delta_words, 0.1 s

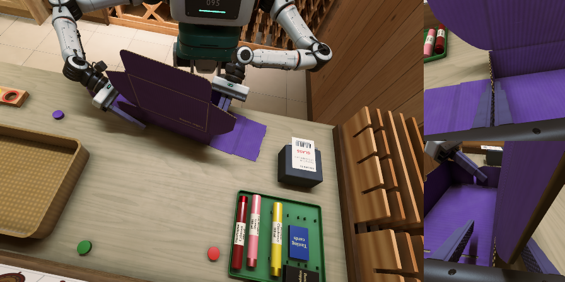R -172 658 446, 81 50 -30, -36 3 -93, 80. L 68 663 415, -30 58 -76, -93 0 37, 2. Base. Camera 1555, 7 88 47, 100 -8 0

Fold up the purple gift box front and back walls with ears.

R left 9 away 5 tipleft 1 L down 2 tipaway 0 close 2
